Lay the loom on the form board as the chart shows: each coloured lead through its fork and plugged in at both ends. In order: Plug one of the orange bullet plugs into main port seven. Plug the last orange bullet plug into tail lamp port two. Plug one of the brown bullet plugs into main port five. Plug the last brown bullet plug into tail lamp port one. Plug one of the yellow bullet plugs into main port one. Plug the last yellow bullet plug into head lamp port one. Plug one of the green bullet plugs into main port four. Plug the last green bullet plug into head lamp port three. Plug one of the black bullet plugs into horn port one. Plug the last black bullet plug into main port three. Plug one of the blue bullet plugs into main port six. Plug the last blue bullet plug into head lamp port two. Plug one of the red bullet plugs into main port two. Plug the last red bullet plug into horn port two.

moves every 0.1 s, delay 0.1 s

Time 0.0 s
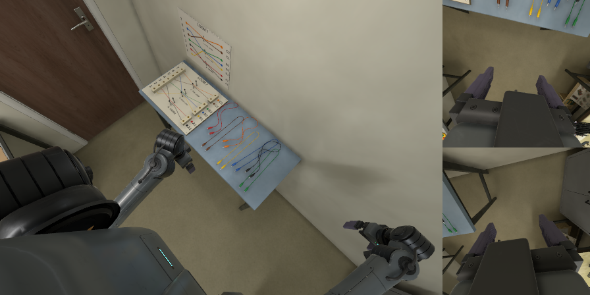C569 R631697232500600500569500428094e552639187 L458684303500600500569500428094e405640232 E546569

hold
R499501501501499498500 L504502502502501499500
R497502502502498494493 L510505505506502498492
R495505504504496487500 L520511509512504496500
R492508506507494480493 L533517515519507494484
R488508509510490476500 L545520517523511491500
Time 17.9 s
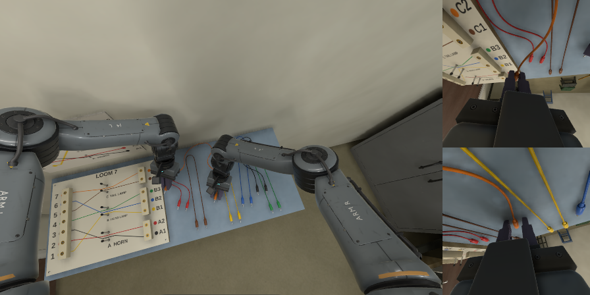C569 R492711271486586452596500471020e555608276 L442686278486587452596500471010e406576283 E500569

L499500500
hold
hold
hold
R499492500 L500497502502502497500
R500481501502499501500 L500494504505504494500e487487496
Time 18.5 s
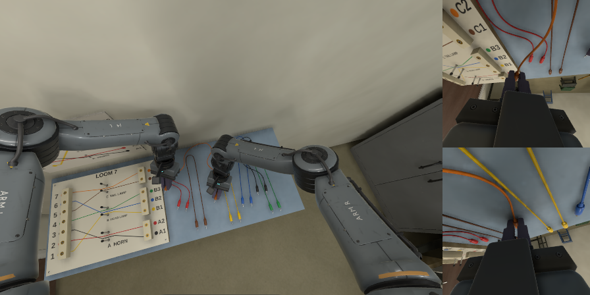C569 R492711271485586452596500471010e555608276 L442686278486587452596500471010e406576283 E500569

R509471506508494504500 L501490507510507490500e475484491
R519466510514488509500 L503487509513510486500e466482485
R526468512517484511500 L504485509514511484500
R527472514519482512500 L504484510514511483500
R526475514520482513500 L503483510514511483500
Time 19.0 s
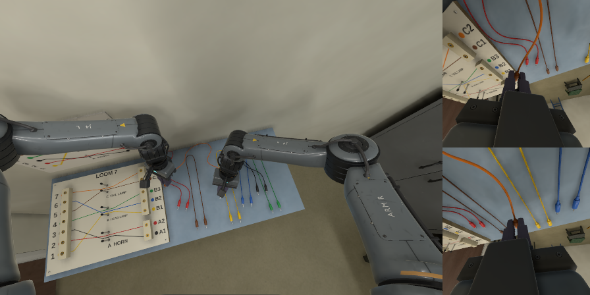C569 R499696275482593467598515488010e574598280 L443680282499596471588487455010e392568277 E500569

R526475514520482513500 L504483510514511484500
R527474514520482513500 L504483510515511484500
R526474514521482513500 L504483510515512483500
R525474513521482513500e552481471 L504482509514512483500e466506462
R525473513520482513500e550481466 L504482508514511484500
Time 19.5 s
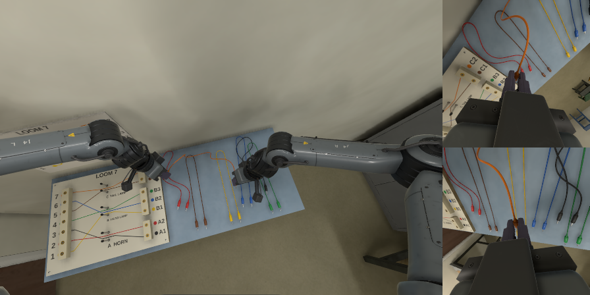C569 R514682283465594495588534532010e604586271 L445671288527596495570477432010e372564260 E500569

R526472513520481513500e548484460 L503482509514511484500
R526472512521481513500e543486456 L504481509514511483500
R525472512521482513500 L504481508515511483500
R525472512521482513500 L503480507515511484500
R525472512521482513500 L503480507514511484500
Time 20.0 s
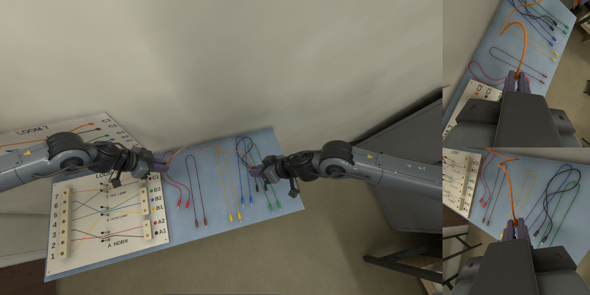C569 R528666290442580514561531573010e629577249 L448660293556582511546480413010e359567241 E500569

R525471512521482513500 L504480508514512483500
R526471511520482513500 L503480508514512483500
R525472510519482513500 L503480507514510484500
R519479507515486510500 L502485505511508488500
R512487504510491506500 L501490503507505492500
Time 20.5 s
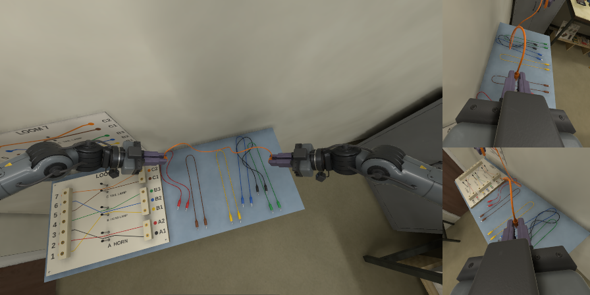C569 R542650296419556517526508596010e639573230 L449649297581557515522495403010e355569232 E500569

R505494503505496503500 L500495501503502496500
hold
R500500500
R500500500500500500500
hold
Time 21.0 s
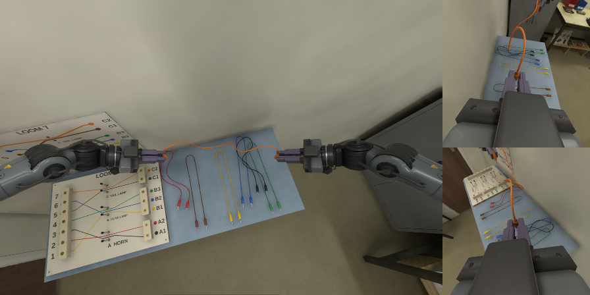C569 R545646297415550515518500598010e639572228 L450646297586550515517500401010e355569231 E500569

hold
B499503501
B498511504
B496521507
B495530510
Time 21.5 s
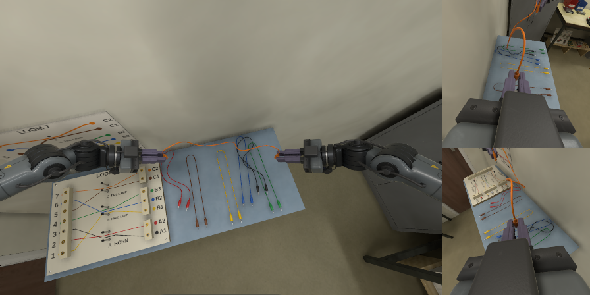C569 R546646297415550515518500598010e638572228 L450646297586550515517500401010e354569230 E500569

B493539513
B491546516
L499500500500501500500 B490552518
B489557520
B488562521
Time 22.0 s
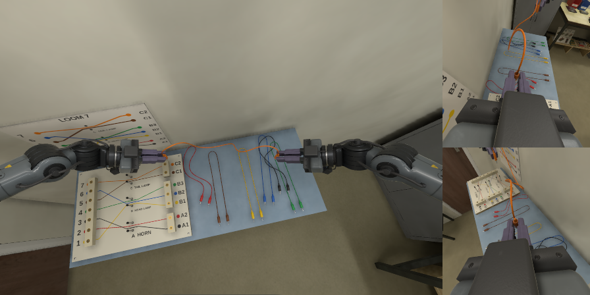C569 R545646297415550515518500598010e639572228 L450646297586550514517500401010e355569231 E500569

B488565522
B488566523
B487566523
B487565522
L500500499 B488563521
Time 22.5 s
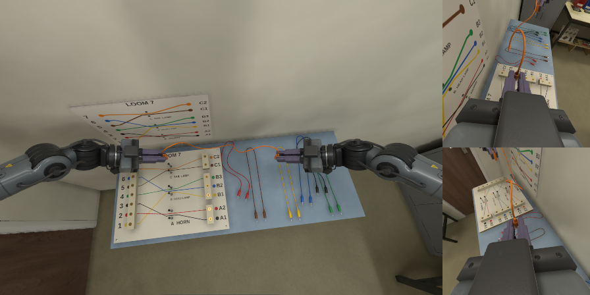C569 R545646297415550515518500598010e639572228 L450646297586550514516500401010e355569231 E500569

B489559520
B490554519
B491547517
B492540514
B494533511
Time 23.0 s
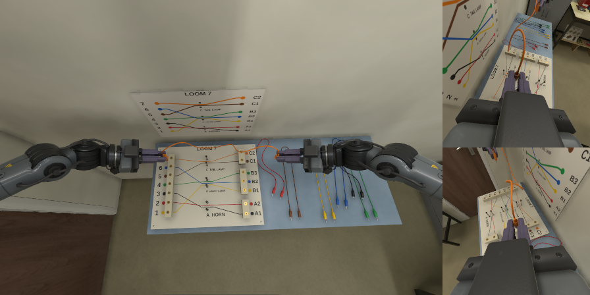C569 R545646297415550515518500598010e640572228 L450646297586550514516500401010e355569231 E500569

B496524508
B498515505
hold
hold
hold
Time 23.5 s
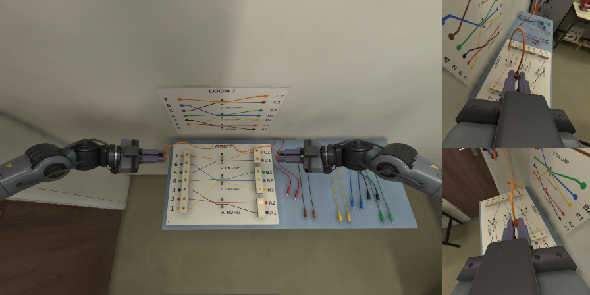C569 R545646297415550515518500598010e640572228 L450646297586550514516500401010e355569231 E500569

hold
hold
hold
hold
hold
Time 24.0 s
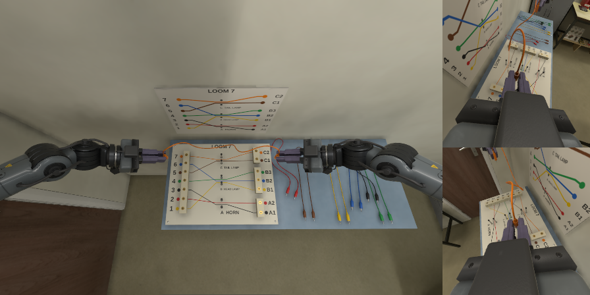C569 R545646297415550515518500598010e639572228 L450646297586550514516500401010e355569231 E500569

R500503500 L500503500
R500506500 L500506500
R499511500 L499511500
R499517501 L498517500
R498524501 L498524500
R498529500 L498529501
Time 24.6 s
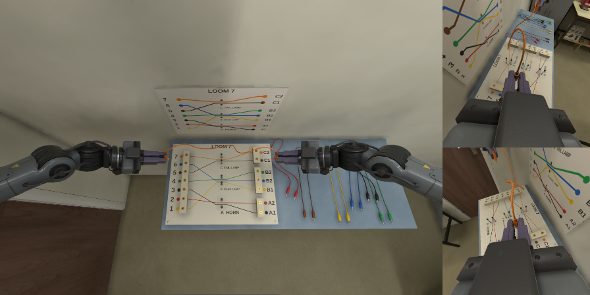C569 R545651297415550515518500598010e639574230 L449651297586550514516500401010e356571233 E500569

R498534500 L498534501
R498538501 L498538501
R498539501 L498539501
R499539500e488517515 L498539500e511517517
R499539500 L499538500
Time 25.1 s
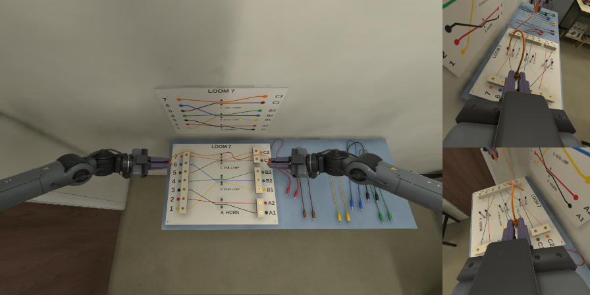C569 R544670297415550515517500598010e634583238 L448670298586549514516500401010e361579241 E500569

R500538501 L500538501
R500535505 L501536505
R501530512 L502530511
R502517525 L503517521
R502505536 L504506528
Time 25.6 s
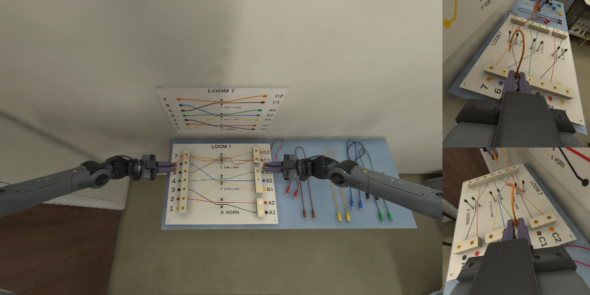C569 R544689299415550515517500598010e626594245 L449689299586549514516499401010e369591249 E500569

R502500541 L504500532
R501500539 L505499530
R495500532 L510499525
R490500523 L515500519
R489500512 L514500511
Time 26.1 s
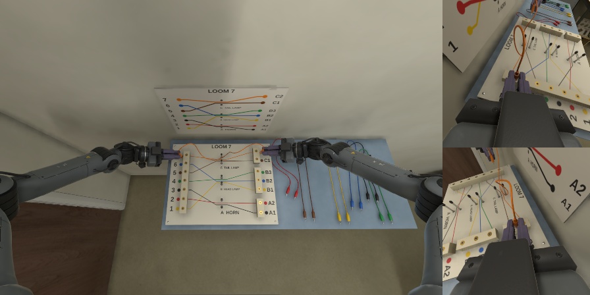C569 R544692320415550515517500598010e617598255 L452692315586549514516500401010e377595256 E500569

R490499504e495499506 L510500504e506500506
R494500500 L505500500e503498504
hold
L500500499
hold
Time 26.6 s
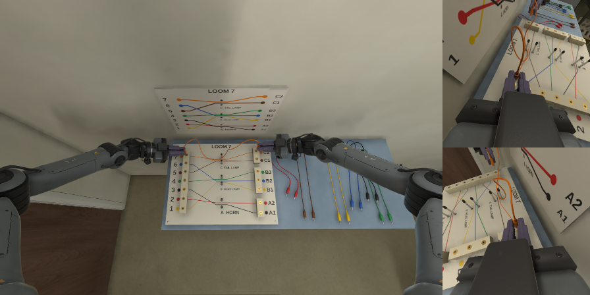C569 R540692323415550515518500598010e613599258 L457692319586550514516500401010e380596259 E500569

hold
hold
R500504500 L500504500500499500500
R500507499 L500508500
R500508499 L500509500
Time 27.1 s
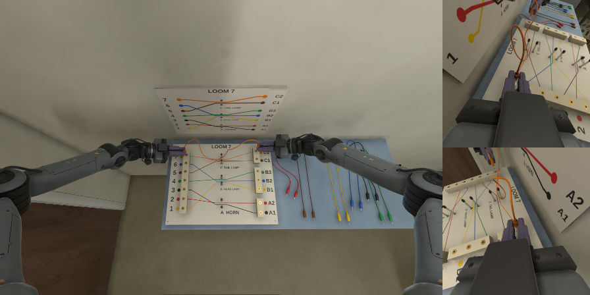C569 R540693323415550515518500598010e613599258 L457693318586550515517500401010e380596259 E500569

R500508500 L499507500
R500508501 L500506500
R500507500 L500506500
hold
L500502500
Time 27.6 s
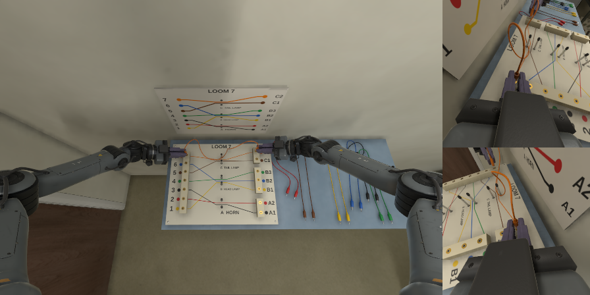C569 R540697323415550515518500598010e611602258 L457696318586549515517500401010e382599259 E500569

hold
hold
R500505500 L500505500
R501508500 L499509500
R501510500 L499511500500499501500
R501510500 L499511500
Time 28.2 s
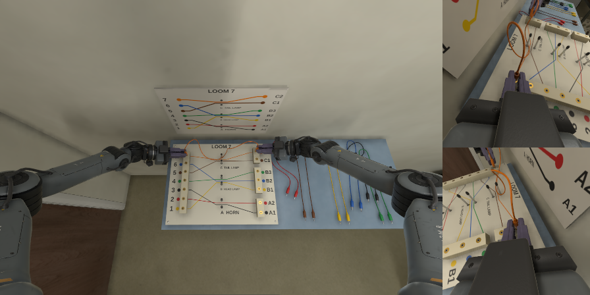C569 R540698323414549515517500599010e610603258 L457698318586549514517499401010e383601259 E500569

R501510499
hold
hold
R501502499 L499503500
R500499499 L500500500
hold
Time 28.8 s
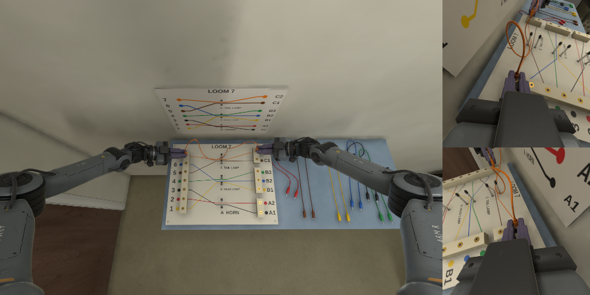C569 R540699323414549515517500598010e609605258 L457699318586548515517499401010e383602259 E500569

R500500500 L500501500
hold
hold
R500501500500500500512 L500501500500500500512
hold
hold
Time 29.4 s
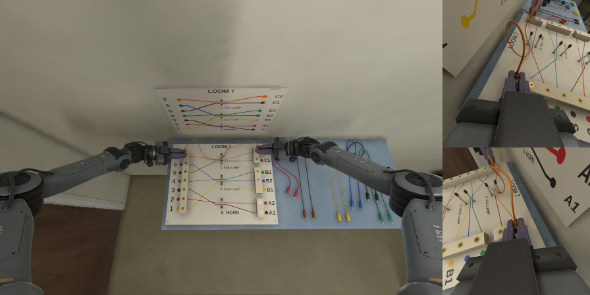C569 R540699323415550515518500598010e609604258 L457699318586549515517500402010e383601259 E500569

hold
R500500500
hold
R503498500 L498498500
R507495500 L493495500
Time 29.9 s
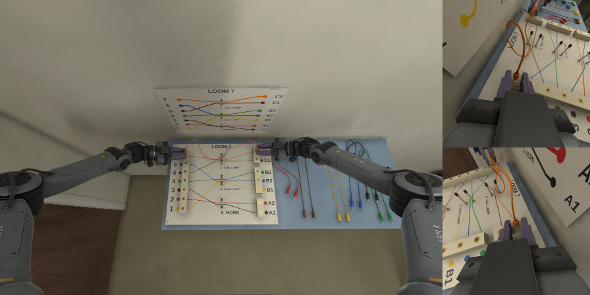C569 R540699323415550515518500598022e609604258 L457699318586550515517500402022e383602259 E500569

R512489499 L487490500500500501500
R517483499499500499500 L483483499499499501500
R517474498495503496500 L484474498495496504500
R510464494490508492500 L490463495491492508500
R504459489487511488500e529456490 L498458491487490512500e476454492
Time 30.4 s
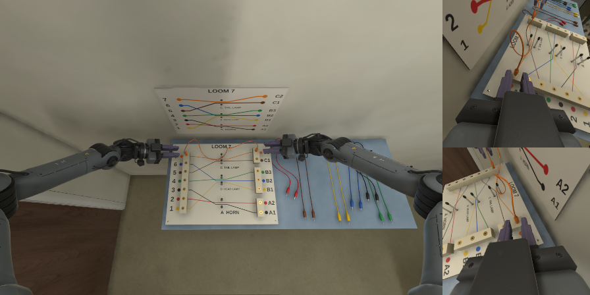C569 R547689322418555516522505597022e616597256 L449689318582555516522496403022e376594257 E500569

R501460486484512486500 L504461487484488514500e483458495
R500468484483514485500 L509468486482486515500
R499479482482514484500 L513479484482486516500
R498488480482514484500 L517488483482486516500
R498494481482514484500 L521495484482486516500
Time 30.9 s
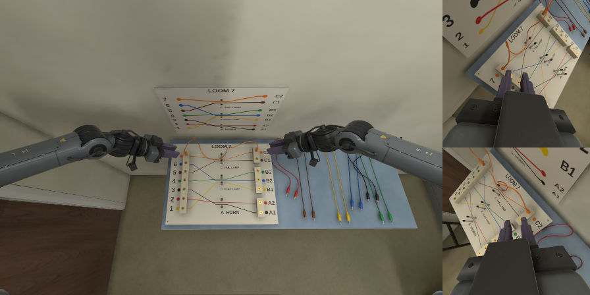C569 R547672313440579514550523584022e627577252 L453672310559579514549477416022e368574255 E500569

R498499480482514483503 L523499483481486517503
R497501480482514483500 L524501482481486517500
R496501480481515484500 L523501482482485516500e542494537
R496501479481515484500 L524501481482485516500e547494536
R497501478482515484500 L524500481482486516500
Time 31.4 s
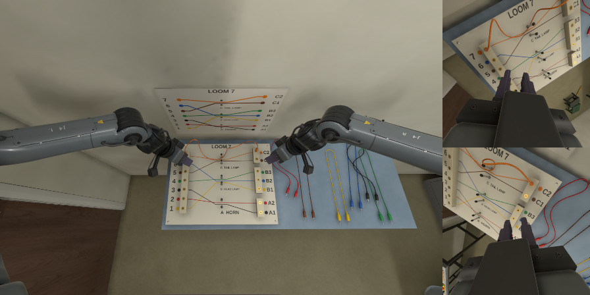C569 R546672303466594498575528560022e620573261 L464672301533594498575472440025e384570271 E500569

R497500477482515484500 L524500480482486516500
R496498477482514484500 L524499480482486516500
R495498478482514484500e464494527 L524499480482486516500
R495498478482514484500e462486525 L524498480482486516500
R496498478482514485500e463487522 L523498481483486515500e551507511
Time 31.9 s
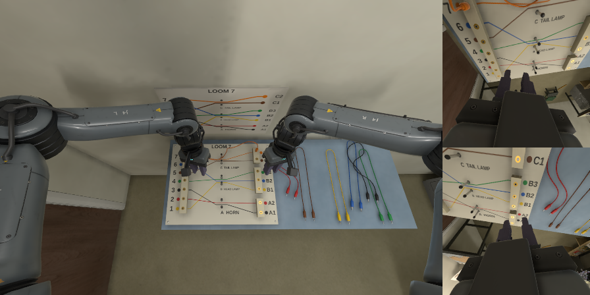C569 R544671289493595468596515524025e605571274 L479671289506594468596486475025e411571285 E500569

R497498482485512487500e469490516 L520498484486488513500e545500506
R498498488490508491500e478494510 L513498489490492509500e533496504
R499499493495504495500 L507499494495496505500e518500502
Le505502500
hold
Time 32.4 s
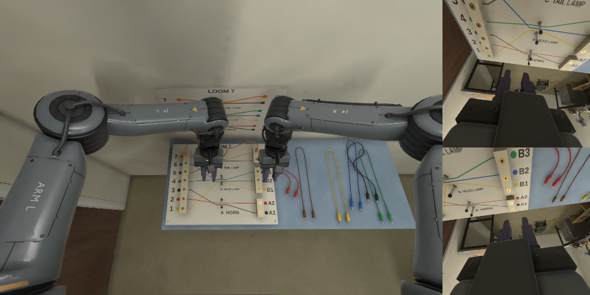C569 R543670282503587450600500506025e591567282 L486670283496587450600500492025e432572288 E500569

hold
hold
hold
L500500500 B500499500
B499495500
R500500500 B497487500
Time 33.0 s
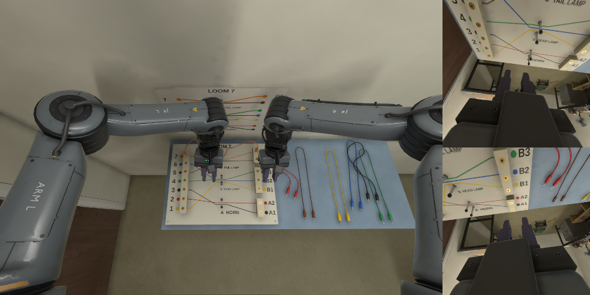C569 R543670282503587450600500507025e591567282 L486670283496587450600500492025e432572288 E500569

B495477500
B493467500
B492459501
B491452501
B489446501
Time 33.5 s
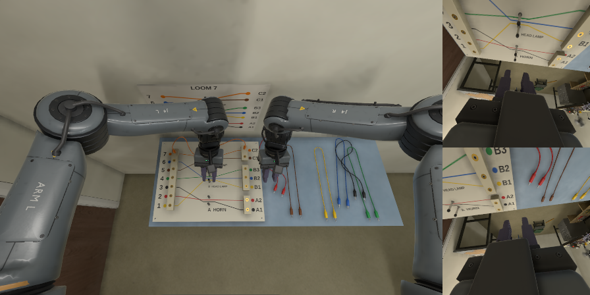C569 R543670282503587450600500507025e588567282 L486670283496587450600500492025e429572289 E500569

B488441501
B487437501
B487435500
B487434500
B487435501
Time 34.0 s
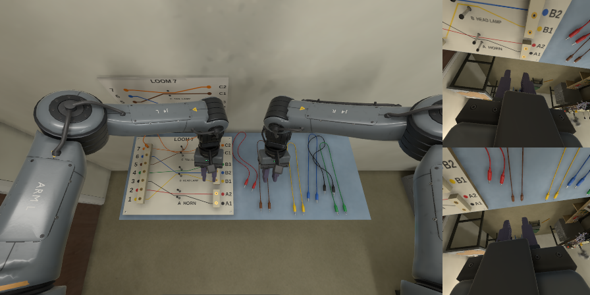C569 R543670282503587450600500507025e587567283 L486670283496587450600500492025e428572289 E500569

B487437501
B488441501
B489446501
B490452500
B491458500
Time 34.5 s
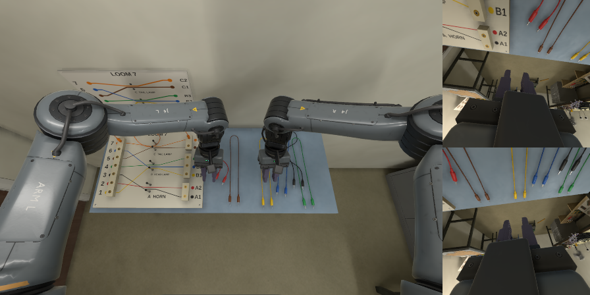C569 R543670282503587450600500507025e588567282 L486670283496587450600500492025e429572289 E500569

B493466501
B495475501
B497485500
hold
hold
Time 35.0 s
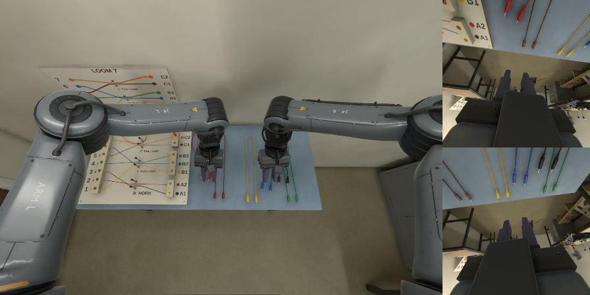C569 R543670282503587450600500507025e591567282 L486670283496587450600500492025e432572288 E500569

hold
hold
hold
hold
L500500500
hold
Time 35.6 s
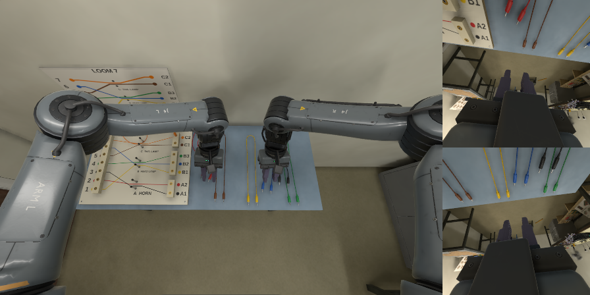C569 R543670282503587450600500507025e591567282 L486670283496587450600500492025e432572288 E500569

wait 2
L501508500
L503517500
L505527499
L506534500500499500500
L506537500
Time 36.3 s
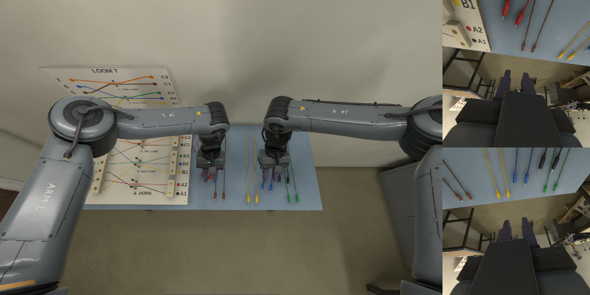C569 R543670282503587450600500507025e591567282 L487677283496587450600500492025e435577288 E500569

L506537500
L506537500501499500500
L506535500e519520492
L505527500
L503517500
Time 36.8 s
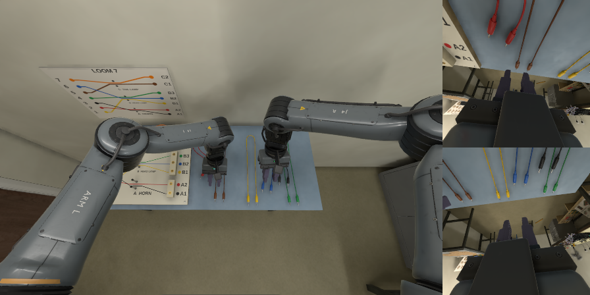C569 R543670282503587450600500507025e591567282 L491697282496587450600501494025e445590284 E500569

L501509500
hold
hold
hold
L499505492500499500500
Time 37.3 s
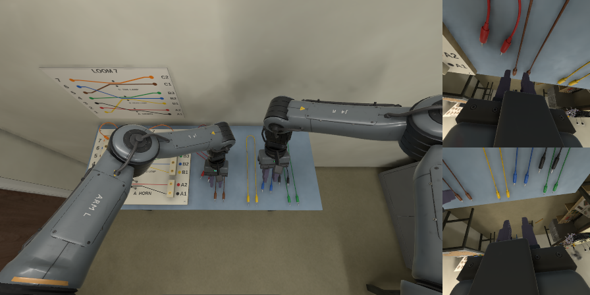C569 R543670282503587450600500507025e591567282 L492702282497587451600500494025e448593283 E500569

L498512483
L498516477499499499500e486518494
L499515479500498499500e486520494
L499513487500499500500e494514494
L500510495
